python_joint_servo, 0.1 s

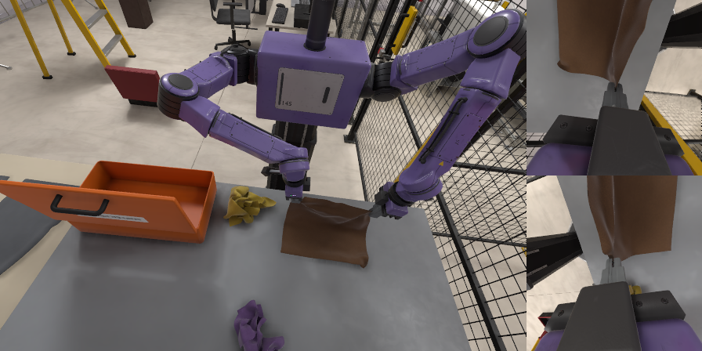R joints 102 23 68 110 -58 -71 12, 384 15 980, -10 17 -98, 99 -1 -10, 2. L joints 148 26 1 121 -17 -42 -66, 398 272 983, -11 -14 -98, -99 0 11, 2. Torso joints 836. Base. Camera 842 -62 1657, -62 -5 -78, -14 99 4
right.servo_j([1.774, 0.396, 1.185, 1.918, -1.011, -1.246, 0.203])
right.gripper.move(0.002)
left.servo_j([2.586, 0.446, 0.024, 2.117, -0.294, -0.727, -1.157])
left.gripper.move(0.002)
torso.move(0.836)
base.move(0.000, 0.000, 0.000)

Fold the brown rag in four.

right.servo_j([1.731, 0.375, 1.211, 1.779, -0.893, -1.317, 0.097])
right.gripper.move(0.000)
left.servo_j([2.487, 0.445, 0.085, 1.966, -0.213, -0.873, -1.141])
left.gripper.move(0.000)
